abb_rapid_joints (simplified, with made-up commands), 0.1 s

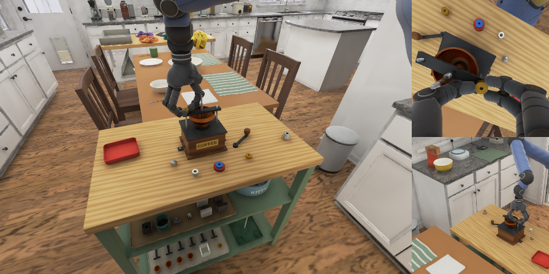R joints 127 13 -116 97 -70 34 44, 745 40 173, -1 -1 -100, -62 79 0, 15, tips 0 -20 159, 15 17 160, -15 17 160. Torso joints 497. Base. Head -3 38. Camera 142 -7 526, 79 -3 -62, -4 -100 0
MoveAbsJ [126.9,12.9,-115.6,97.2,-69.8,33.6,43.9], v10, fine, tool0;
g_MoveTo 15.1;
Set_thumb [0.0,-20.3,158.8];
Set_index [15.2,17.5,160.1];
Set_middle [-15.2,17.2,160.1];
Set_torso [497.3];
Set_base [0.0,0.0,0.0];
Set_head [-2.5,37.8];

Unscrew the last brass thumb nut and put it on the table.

MoveAbsJ [127.4,12.7,-116.3,97.4,-68.9,34.0,36.2], v30, fine, tool0;
g_MoveTo 0.1;
Set_thumb [0.0,-5.3,148.8];
Set_index [15.2,6.5,153.1];
Set_middle [-15.2,6.2,153.1];
Set_base [0.0,0.1,0.0];
Set_head [-2.4,37.9];
